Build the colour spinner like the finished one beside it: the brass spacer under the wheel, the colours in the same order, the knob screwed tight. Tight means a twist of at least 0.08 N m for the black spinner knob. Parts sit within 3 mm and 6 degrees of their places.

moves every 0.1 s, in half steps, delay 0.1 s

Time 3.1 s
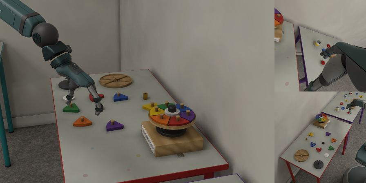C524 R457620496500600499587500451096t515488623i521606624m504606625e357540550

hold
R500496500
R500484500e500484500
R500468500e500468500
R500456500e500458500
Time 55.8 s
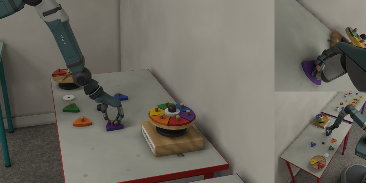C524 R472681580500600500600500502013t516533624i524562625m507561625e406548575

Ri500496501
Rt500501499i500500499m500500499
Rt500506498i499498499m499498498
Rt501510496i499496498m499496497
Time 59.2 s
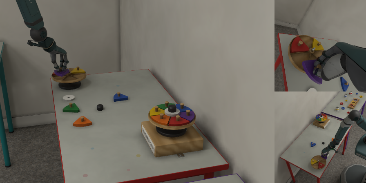C524 R400656673501600499559500581004t516538624i524557625m506556624e364522620

R476520544501490501500
R486522523
R494514508
hold
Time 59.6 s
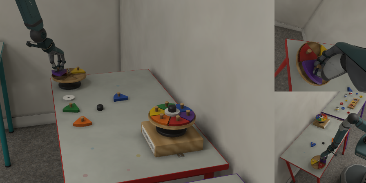C524 R397660678501600499555501584004t516538624i524557625m506556624e364526624

hold
R500500500
Rt499509497i499493498m500497500
R500504500501498499500
R497508500500496497500
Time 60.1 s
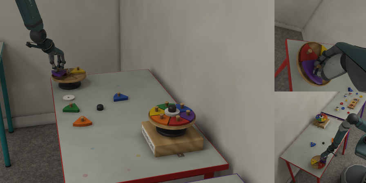C524 R397660679501600499555500583004t515538624i524557625m506556624e364526625

R497514500500496497500
R499518501
R500518500
R500516500t501508497i499495498m500496498
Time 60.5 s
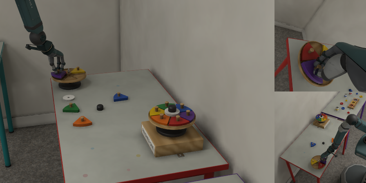C524 R396663679503600499553499585004t514538623i524556625m506557625e365529627

R500512500
R503508503
R507504507
R510502510t501509497i498495498
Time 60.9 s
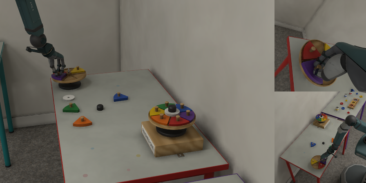C524 R397665679503600499553499585004t515537623i524556625m506556625e366530628

R507502507
R501502501t500510497
R492500508501498499500
R482500516501496501500
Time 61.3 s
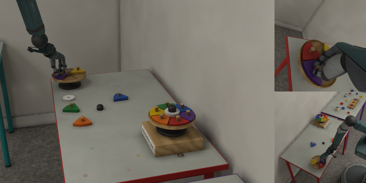C524 R398666680503600499553499585004t515537624i523556625m506555625e366531628

R477500525500496503500
R482500533
R484500538500496503500
R490500541
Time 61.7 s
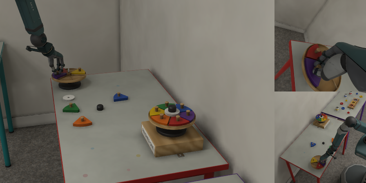C524 R394666686501600500551500586003t518538624i523557625m506554624e364532631

R494500542501498501500t495509497i499493498m500499500
R500500542501496501500
R508500540
R513500535t496507497m500502500
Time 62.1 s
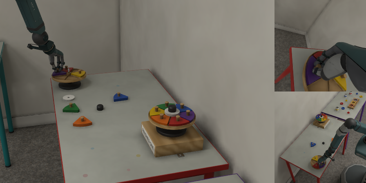C524 R393666694500600500549500587002t517538623i524558625m506553624e363534633

R513500527t497506498i498493498
R511500517t497505499i498494498m501502501
R506498508t498505498i498492497
Rt498506498
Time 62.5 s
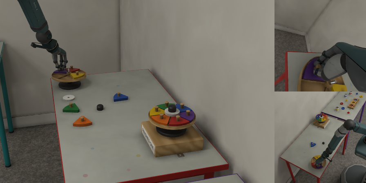C524 R396666699500600500549500587004t515538624i524558626m506555624e364537635

Rt498506498i499494498
Rt499506498i499495498m500499499
R500500500500500500500t499504498i499496498
Rt500501500i500499500m500499500
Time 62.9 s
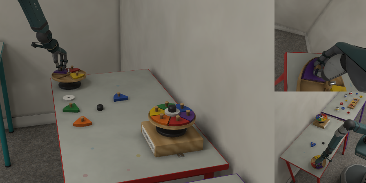C524 R396666700500600500549500587005t514537624i523557625m507556625e364537635

R500498500t500499500i500501500m500501500
Rt500497500i500503500m500504500
R500498500t500495500i500505500m500506500
Rt500483500i501516500m500518500
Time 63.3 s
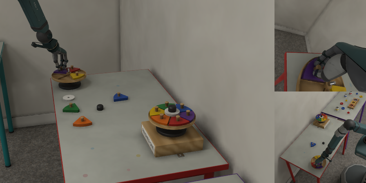C524 R396666700500600500549500587011t514534624i524560625m507559625e364537635

R500496500t501486500i500514500m500515500
R500488500t501491500m500510500
R501480499i500503500
R506466494500502500500
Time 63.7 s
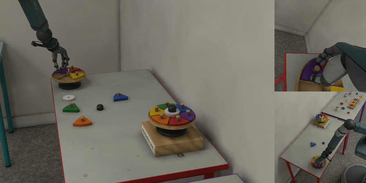C524 R396664700500600500549500587038t515521624i524573625m507573625e364536634

R517456489500504500500
R541460476500510500500
R565474460500516500500
R583490451500520500500
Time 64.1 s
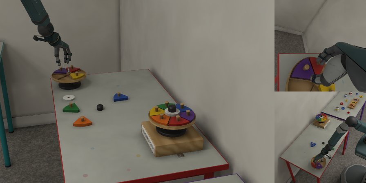C524 R402656696500600500554500584038t515521624i524574625m507573625e363530630

R595498445500522500500
R599504441500522500500
R600508439499522499500
R600510439499522499500
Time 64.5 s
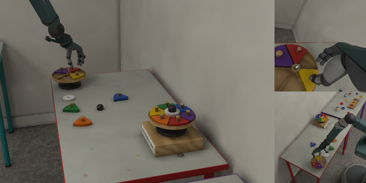C524 R421656685500600500566500575038t515521624i524574625m507573625e371530624

R599514438500522500500
R599516438500520500500
R600516439499520499500
R598520439500520500500
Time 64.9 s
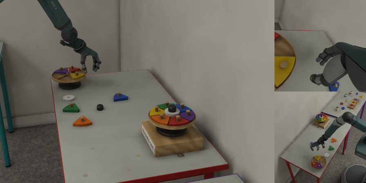C524 R441659672499600500577501564038t515521624i524574625m507573625e381534619

R598522439501520499500
R598524439500518497500
R595528442499516499500
R583532448500516500500
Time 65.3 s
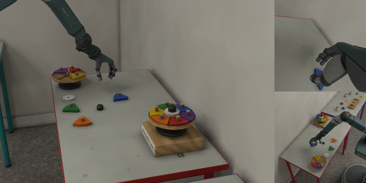C524 R462664660500600500585500552038t515521624i524574625m507573625e391541613

R571536455500514500500
R550536468500508497500
R530532479500504497500
R513518490
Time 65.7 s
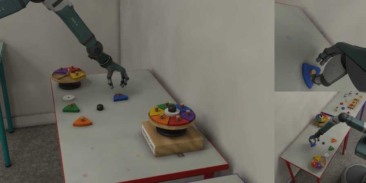C524 R475672652500600500589500545038t515521624i524574625m507573625e399551610

R504506496
R501500499500500500500
hold
hold
R500510500t500506500i500494500m500494500
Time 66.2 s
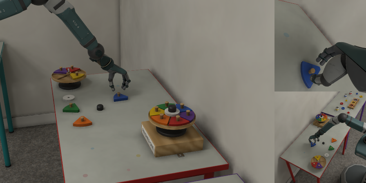C524 R476673651500600500590500545038t515521624i524574625m507573625e400553609

R500522500t500512500i500488500m500488500
R500532500i500488500m500488500
R500532500t500510500i500488500m500488500
R499526499t500505500i500494500m500495500
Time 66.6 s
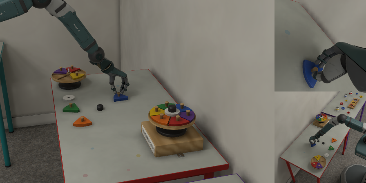C524 R476678651500600500590500545016t515531624i524562626m507562625e401556610

R499516499t500502501i499496500m499496500
R500508500t500500499m499498499
Rt500506498i499495498m499495498
Rt501512496i499493497m500493497
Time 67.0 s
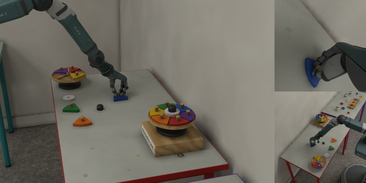C524 R476681651500600500590500545008t515534624i524557626m506557625e402559610

Rt501512497i499493498m500493498
hold
Rt501511497
hold
Rt501509497i499495498m500496498
R500498500t501506498i499497499m500497498
R499490499t501505498
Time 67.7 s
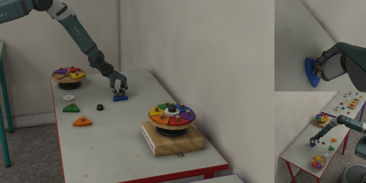C524 R476681651500600500590500545004t515536624i524555625m506555625e402559610

R496480499t500504499i499498499m500498499
R480468497t500505498i499497499
R460460494500498500500t500508498i499496499m499497499
R435458494500496500500t501510497i499495498m499496498
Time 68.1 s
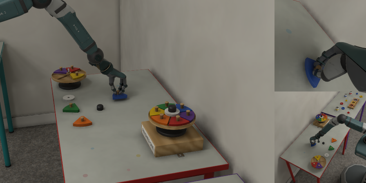C524 R474677650500600500589500545005t516535624i523556625m507555625e401555610

R415458494500494500500
R401460500500490500500
R397464507499488501500
R394468515499486501500
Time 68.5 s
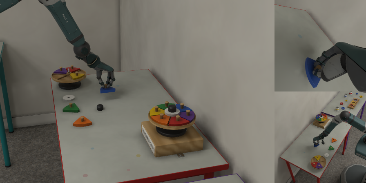C524 R457669650501600500587499549004t516536624i524555625m506555625e393541610

R392468523499484501500i499494498m500495498
R391470530499482501500
R392472537499480501500t500510497
R395476545500478500500i499495498
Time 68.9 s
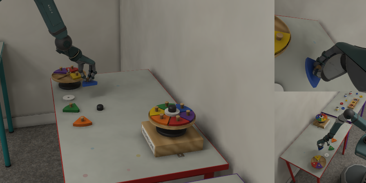C524 R435662654501600500581500559004t516536624i524555625m506554625e382530612

R400478552500476500500
R401480559499474501500t500508497m500496498
R404484565499474501500i499496499
R407488571500474500500t500507498
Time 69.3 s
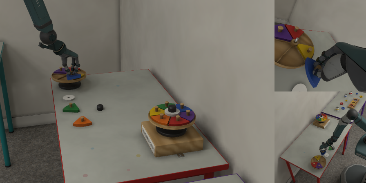C524 R414657664501600499570500572004t515536624i524555625m506554625e371524616

R415494573500476500500t500508498
R431502569501478501500
R446512559501484501500
R465520538500490500500
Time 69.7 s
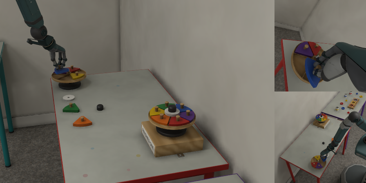C524 R397656680501600500555500584004t515536624i524555625m506555625e362524623

R482524521500494500500t500506498m500497498
R490516510t500505499i499497499m500497499
R496506504t500504499
Rm500498499
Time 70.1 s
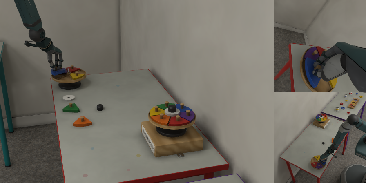C524 R393660684501600499551500586004t515536624i524555625m506555625e362527627

Ri499498499
Rt500503499
R500502500500498500500i500499499
R499504501500496497500i500498499
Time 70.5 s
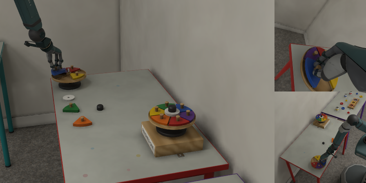C524 R393660684501600500551500586005t515535624i524555625m506555625e362527627

R499506504500494494500t500506498i499497499m500497499
R499510504500492494500t501508497i499496499m500496498
R499512501499494496500t500506498i499497499m500497498
R499514501
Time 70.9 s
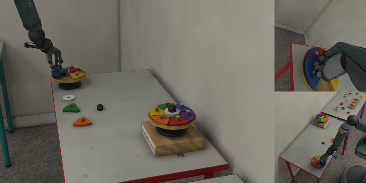C524 R393661685504600500548498588004t515536624i524556625m506555625e362528628

R500514500i499496499
R500516500t500507498m500496499
R501512501
R504506501
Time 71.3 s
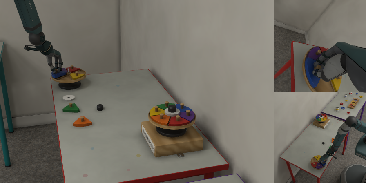C524 R393665685505600499546499589004t515536624i524555625m506555625e363530630

R508504503
R513502504500502500500
R511502503t500506499i499497499
R504502501t500505499m500497498
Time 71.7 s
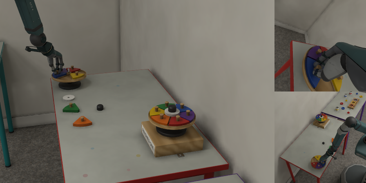C524 R394666686505600499547499588004t515536624i524555625m506555625e364532630

R497502508t500506498
R491502520501500501500m500499499
R491500528501502504500t500505498i500498499
R494498534500502506500t499506498
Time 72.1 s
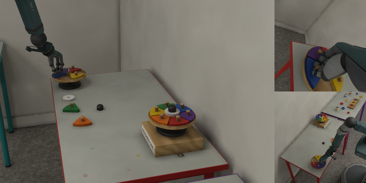C524 R394666687504600499547499588005t516535624i524555625m507554624e364532631

R499500535500502506500t498508498i499495498m500498499
R504500535501502504500t498510497i498494498m499497499
R508500534t498511497i498493498
R513498533m500497499
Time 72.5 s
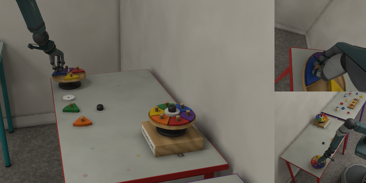C524 R394666695500600500549500587003t517536624i524556625m506552624e363535634

R513500524t497509497m500498499
R508500514t497507498i499494498m500499500
R504498507t496504498i499495498m500501500
Rt495503499m501502501
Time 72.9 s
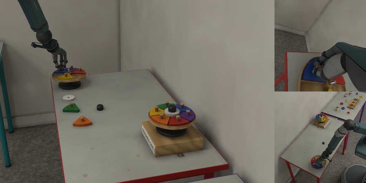C524 R396666700500600500549500587002t518537624i524557626m506552624e364537635

Rt495501500i499496499
R500500500t497503499i499495498
Rt499503499i499496499
Rt501502500i500499500
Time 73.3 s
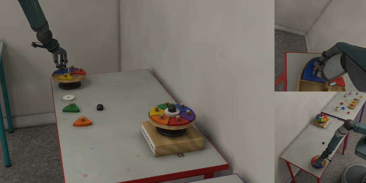C524 R396666700500600500549500587005t514535624i524556626m507554625e364537635

R500498500t501500499i500502500
Rt501498500i500504500m500502500
R500498500t501495500i500506500m500505500
Rt500483500i500517499m500516499
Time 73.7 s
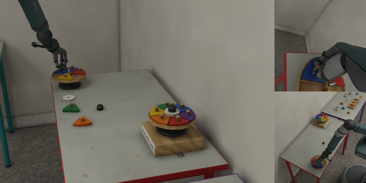C524 R396666700500600500549500587007t515534624i524558626m507554625e364537635

R500496500t500485500i500515499m500518500
R500490500t500492500i500510500
R500482497i500503500m500506501
R501468493500502500500t500501500
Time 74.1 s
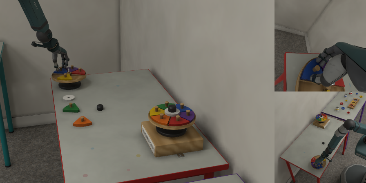C524 R396665700500600500549500587038t515520624i524573625m507572625e364536635

R506458483
R517462460500506500500
R527474436500512500500
R534486418500516500500
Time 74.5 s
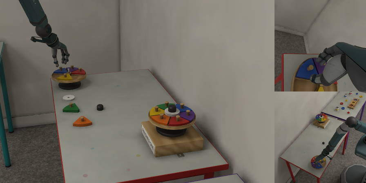C524 R398658696500600500551500586038t515520624i524574625m507573625e363530630

R538494405500518500500
R541498400500520500500
R543502398499520501500
R543504398499522501500
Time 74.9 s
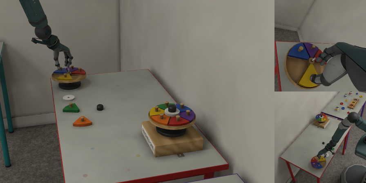C524 R405656677500600501562499579038t515520624i524574625m507573625e366524621

R543506398500522500500
R543508398499524499500
R544510397499524499500
R543512398499524501500
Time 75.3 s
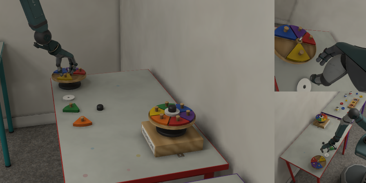C524 R414657654500600501575500566038t515520624i524574625m507573625e373522610

R543512398499526501500
R543512398500526500500
R543514395499528499500
R544514397499528499500
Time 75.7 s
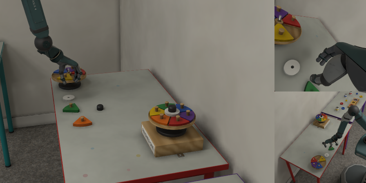C524 R421659635500600500585500552038t515520624i524574625m507573625e378522604

R544516397499528499500
R541518397499528499500
R541520397499528501500
R541522397499528501500
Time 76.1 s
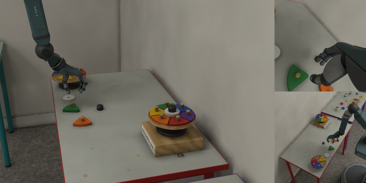C524 R429663614500600501594500534038t515520624i524574625m507573625e385524594

R540524401499526499500
R534528412499522499500
R530530425499520499500
R521530445500514500500
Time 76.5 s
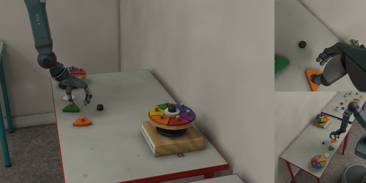C524 R437669593500600500599500514038t515520624i524574625m507573625e394530582

R513528465500508500500
R506518483
hold
hold
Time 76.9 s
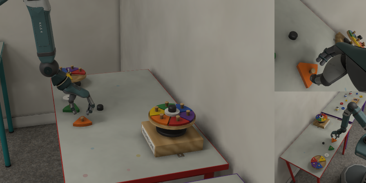C524 R439673587500600500600500508038t515520624i524574625m507573625e397534580

R500500497500500500500
hold
R500500500
R500504500t500512500i500489500m500488500
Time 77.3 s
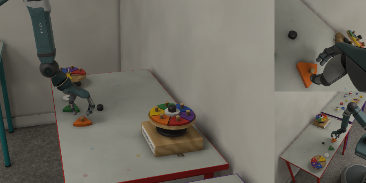C524 R439673587500600500600500508038t515520624i524574625m507573625e397534580

R500516500
R500526500t500511500i500488500m500487500
R500532503t500509500i500495500m500494500
R499528501t500503500i500495500m500495500
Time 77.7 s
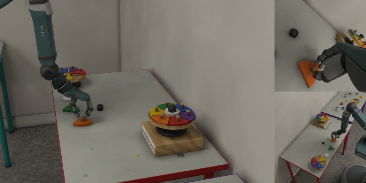C524 R439678587500600500600500508012t515533624i524561625m507560626e400538580

R500520500t500503500i500495500
R500512500t500501499i499498499m500498499
Rt501507498i499498499m499497498
Rt501508497i499498499m499497498
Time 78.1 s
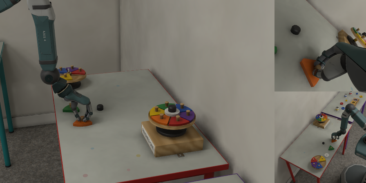C524 R439681587500600500600500508007t515535624i524558625m507557625e402541580

Rt501507498
Rt500506498i499496499m500497499
hold
Ri499495498
hold
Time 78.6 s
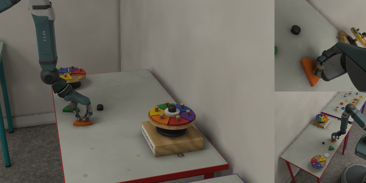C524 R439681587500600500600500508005t515537623i523558625m506555624e402541580

hold
R500492500
R500482503
R496470516500496500500
